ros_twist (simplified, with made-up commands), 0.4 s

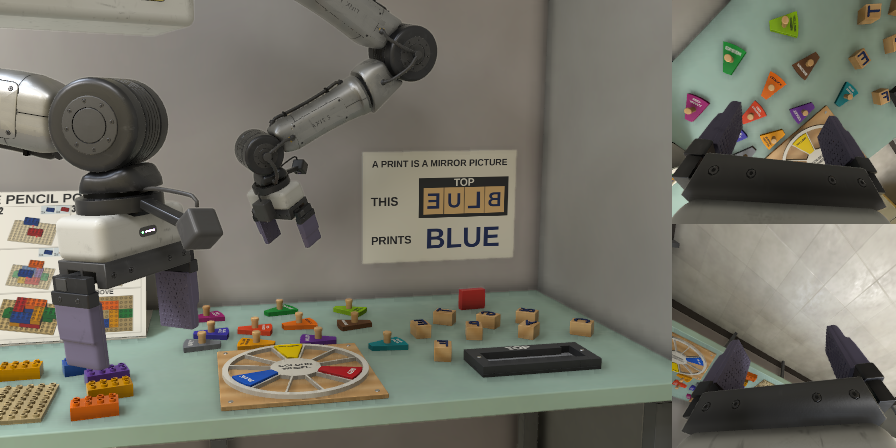R 550 -104 234, 2 6 -100, 45 -89 -5, 94. L -30 372 189, -7 40 -91, 96 28 5, 94. Base. Camera 1134 -282 413, -83 54 -15, 54 84 -1

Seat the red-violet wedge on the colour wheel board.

right_twist: {linear: {x: 0.000, y: 0.000, z: 0.000}, angular: {x: 0.00, y: 0.00, z: 0.00}}
right_gripper: {position: 0.094}
left_twist: {linear: {x: -0.030, y: 0.019, z: 0.010}, angular: {x: 0.02, y: 0.10, z: -0.06}}
left_gripper: {position: 0.094}
cmd_vel: {linear: {x: 0.000, y: 0.000}, angular: {z: 0.000}}
